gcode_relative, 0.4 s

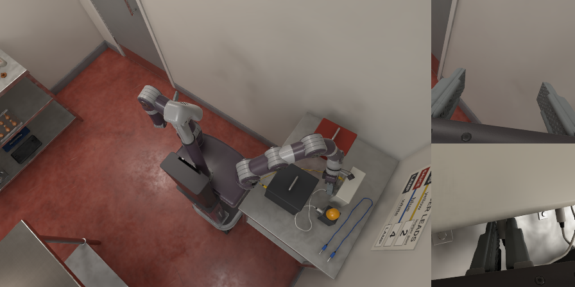R 280 -569 49, -49 -39 -78, -84 0 54, 12. L 204 488 179, 83 50 -25, 56 -78 28, 94. Base. Camera -250 -378 1451, 26 32 -91, 61 -79 -10

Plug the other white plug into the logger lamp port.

T1 G91 G1 X0.8 Y-0.5 Z0.0 A-0.1 B0.0 C0.0 S27.5
M100 (base) 0.0 0.3 0.0
